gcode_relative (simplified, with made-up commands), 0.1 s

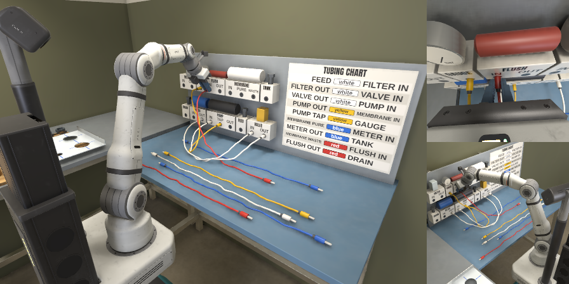R 677 201 263, 60 1 -80, 1 -100 -1, 13. Camera -255 -664 531, 68 61 -40, 66 -75 -2

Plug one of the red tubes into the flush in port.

G91 G1 X0.0 Y0.0 Z0.0 A0.0 B0.0 C0.0 S28.2
